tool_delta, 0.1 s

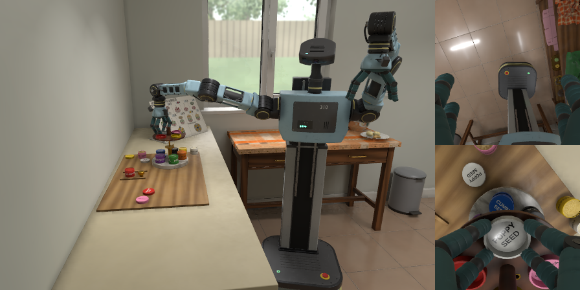R -302 425 1621, 2 100 0, 62 -1 79, 33, tips 20 -24 129, 19 25 131, -19 23 131, -19 -24 131. L 499 151 1011, 0 100 0, -99 0 16, 112, tips 19 66 131, 19 -66 131, -19 -66 131, -19 66 131. Base. Camera 605, 0 30 95, 100 0 0

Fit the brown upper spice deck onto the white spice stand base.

R500500507500500500485t498537481i502448459m502449458r502552459 L500500500 B500500500
